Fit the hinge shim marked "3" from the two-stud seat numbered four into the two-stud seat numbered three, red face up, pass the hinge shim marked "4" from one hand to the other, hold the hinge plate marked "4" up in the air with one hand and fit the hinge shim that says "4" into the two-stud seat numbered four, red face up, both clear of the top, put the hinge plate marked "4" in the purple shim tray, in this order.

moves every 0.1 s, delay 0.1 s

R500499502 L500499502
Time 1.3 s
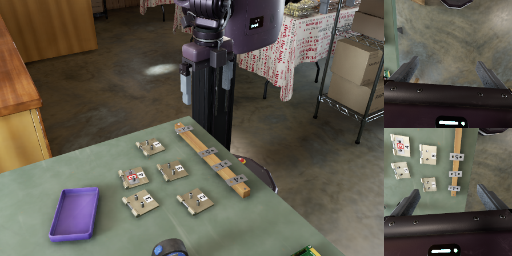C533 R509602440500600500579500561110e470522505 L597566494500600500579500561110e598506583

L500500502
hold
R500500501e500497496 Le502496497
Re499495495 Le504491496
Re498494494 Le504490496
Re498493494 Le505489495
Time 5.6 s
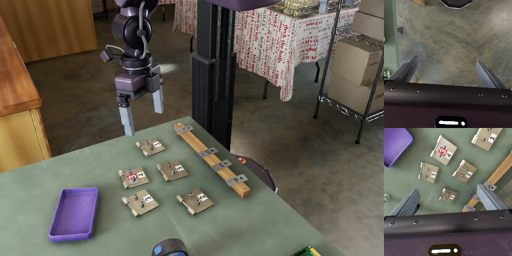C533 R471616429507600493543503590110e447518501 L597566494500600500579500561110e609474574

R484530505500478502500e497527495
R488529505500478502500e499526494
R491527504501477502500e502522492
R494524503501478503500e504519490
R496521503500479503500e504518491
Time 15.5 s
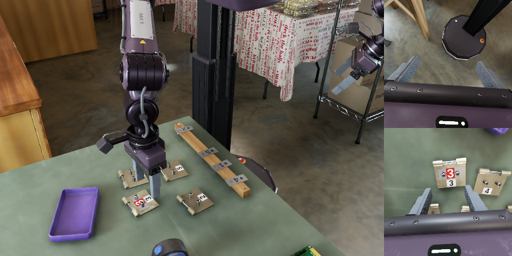C533 R477647410500600500441500581062e467548479 L608621495450583525534492594110e638519551

R549498514500505500500 L498498501509487510500
R549498515500504500500 L496497501509488510500
R549497515500504500500e516502490 L497497501509488510500
R549497515501504499500 L497497501508487510500
R549496514500504499500 L498497501508487510500
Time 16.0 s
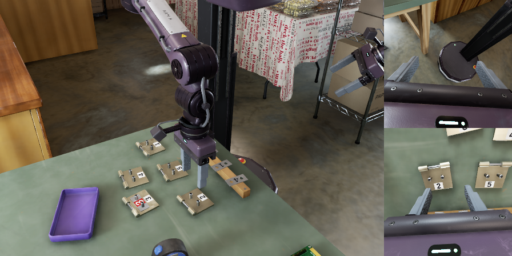C533 R504646417499600500448500586062e470549477 L606620495429567523513480597110e645529554

R547498514500504500500 L498497501508488509500
R542500513500504500500 L498497500508490508500
R528503509 L499497500506492507500
R515506505500501500500 L499498501503495504500
R506504503 L498499502501498502500
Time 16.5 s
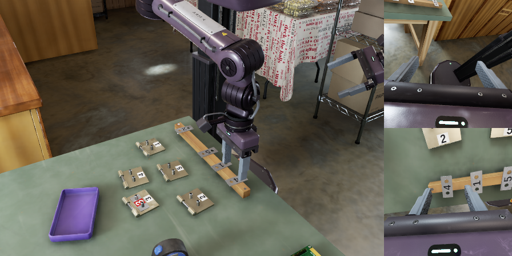C533 R527646423500600500454500589062e478551474 L606618494415551516497466594110e650539558

hold
R499499502 L500499502
hold
hold
hold
R500499501
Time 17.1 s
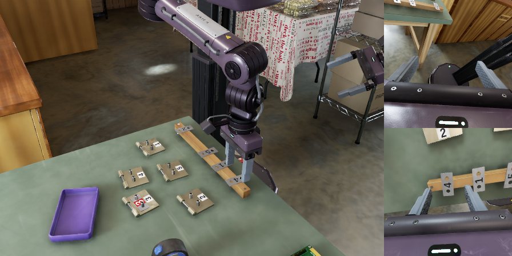C533 R529647424500600500455500589062e480552473 L605618494414549515496465594110e651540559

R499499500
hold
hold
hold
R500503502500500500475
R500509502
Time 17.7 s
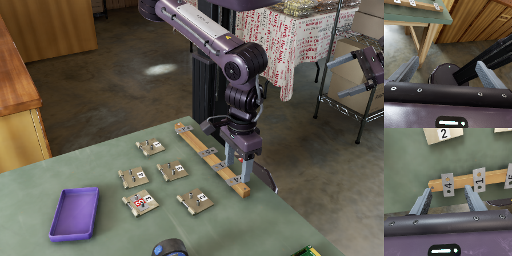C533 R529647423500600500455500589062e480552473 L605618494414549515496465594110e651540559

R500512501
R500512501
R500510501
R500506502
hold
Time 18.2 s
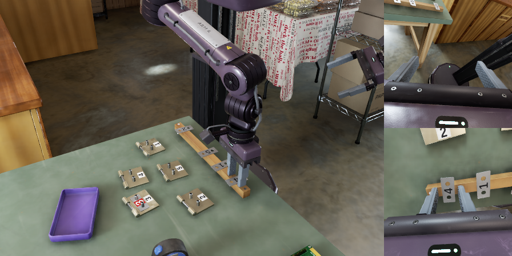C533 R529654423500600500455500589037e482555473 L605618494414549515496465594110e651540559

R500500502
hold
hold
R500500502500500500479
hold
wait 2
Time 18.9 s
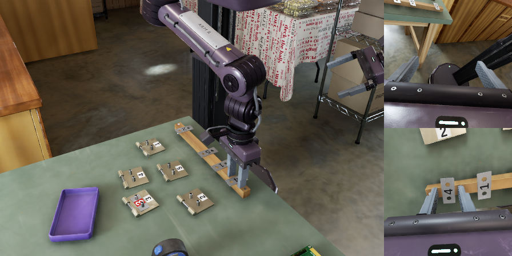C533 R529654423500600500455500589037e482555473 L605618494414549515496465594110e651540559

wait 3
R500500502500500500491 L500499502
hold
hold
R500493502 L500499502500500500460
R501485503500500499500 L500499502500500500460
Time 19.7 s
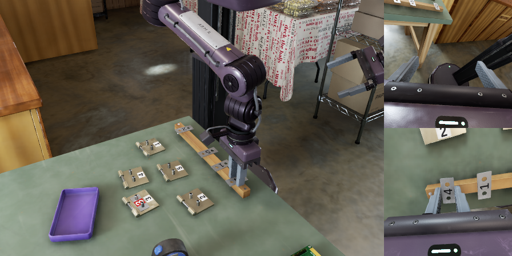C533 R529654423500600500455500589024e482555473 L605618494414549515496465594110e651540559

R506475506500499496500 L500499502500500500460
R511471512502498492500
R517477518503497487500 L500499502500500500471
R522487522503496484500
R524492522504495483500 L499500502501498501500
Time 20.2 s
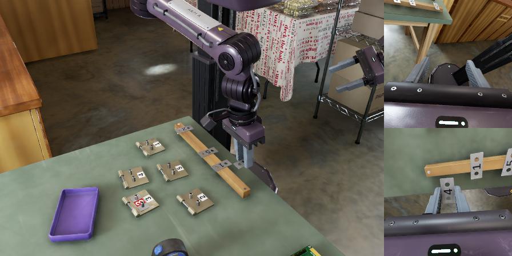C533 R535642429515599503452505588024e474551475 L605618494414549515496465593068e651540559

R524492522504495483500 L499500501502496503500
R524491523504496483500 L500500501504494505500
R524490523504496482500 L500499500506491507500
R523490523503495482500 L499499500508489508500
R523490523503495482500 L499499500508488509500
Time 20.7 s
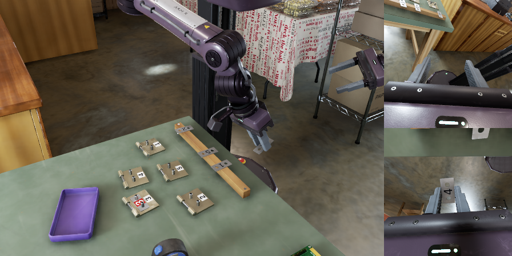C533 R548638440545588513448515584024e466550480 L605618493409540508489457589066e653544561

R523491523504496483500 L499500499508488509500
R522490523504496483500 L499500499508488510500
R522490522503496483500e497500502 L500499499508488510500
R522490523503495482500 L500500499509488509500
R522489523503495482500 L500500498509488509500
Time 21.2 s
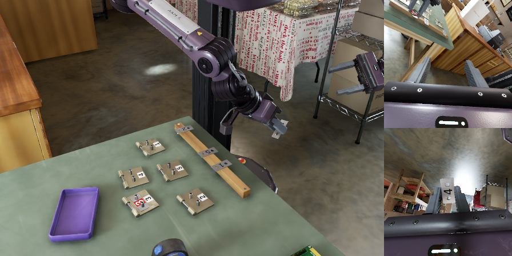C533 R561633452570568523447527581024e461550484 L605618492403524491479440577066e657556570

R521489523504496483500 L501500498508488509500
R521489523504496483500 L501500499508488510500
R521489523503496483500 L501500499508488510500
R521489523503496483500 L501500498508488509500
R520489522504495483500 L500500498508488509500
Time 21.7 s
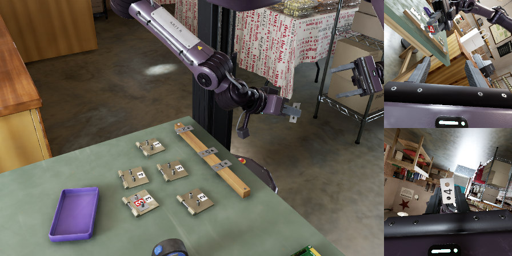C533 R573627465585540533451539578024e461554485 L605619490404509472475424560066e658569580

R520489522504495482500 L494500495508489509500e490526516
R520489522503496483500 L488500492507490508500
R518489521503496484500 L479500489505493506500
R515490519503497485500 L474500487503495503500
R511493515502498489500 L476499489
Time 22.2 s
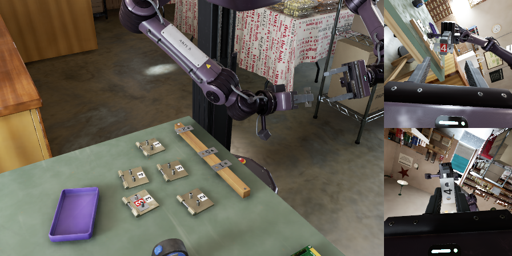C533 R583622476590509543459548577024e466563484 L598620485410501456477414545066e654581589

R507495510502498494500 L484499493
R504497505501499497500 L492499497
L498500501500500501500
hold
hold
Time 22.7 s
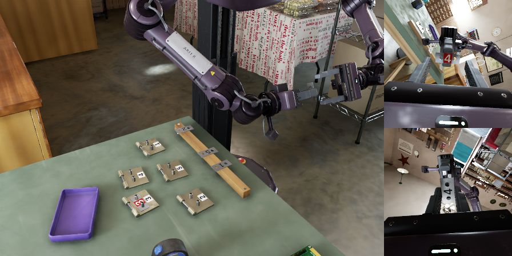C533 R586620479590500544461550578024e468568485 L592620482411500455477413544066e651584587

L497499500
L492499498
L487500496500501500500
L486500495
L489500496
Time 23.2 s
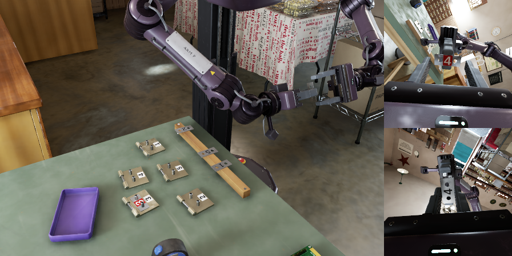C533 R586620479590500544461550578024e468568485 L588620480410500456478413544066e649585585

L493499498
L497499500
hold
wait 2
L499498501
L499498500
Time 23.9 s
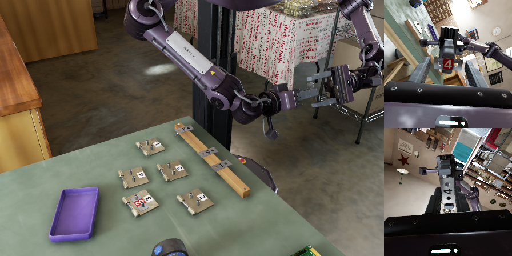C533 R586620479590500544461550578024e468568485 L585620479410500456478413544066e648586583

hold
hold
hold
L500499502500500501480
hold
L500499501500500500500
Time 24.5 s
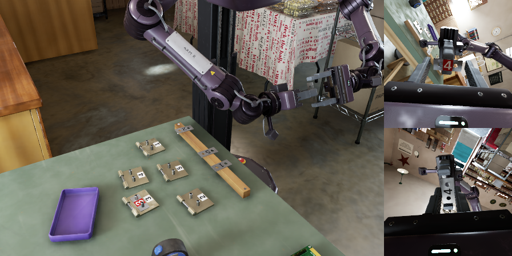C533 R586620479590500544461550578024e468568485 L585620478410500456478413544066e647586583

hold
L500499502
hold
hold
hold
R500499501500500500512
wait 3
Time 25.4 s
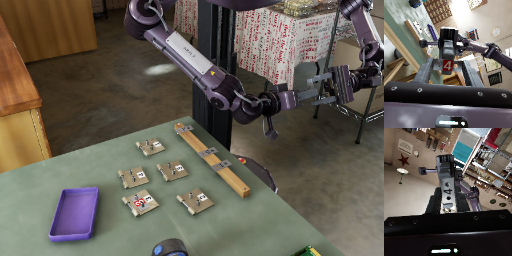C533 R586620479590500545461550578024e468568485 L585620478410500456478413544054e647586583

hold
hold
hold
hold
R494499499499500500540 L507499505
R485500494499500501540 L514499507501500499500
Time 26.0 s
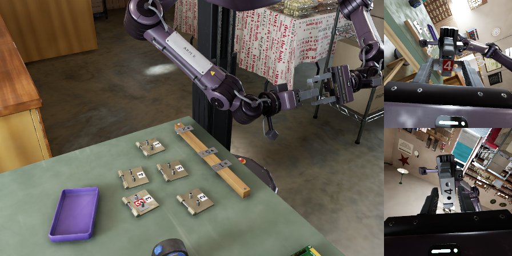C533 R586620479590500545461550578043e468568485 L585620478410500456478413544054e647586583

R474502486498501504533 L518500507504498495500
R466504480497502508500 L517502506507495492500
R467507478496504513500 L513503502510494490500
R472509478494505516500 L508503499511494488500
R474510477493505517500 L507503497511493487500
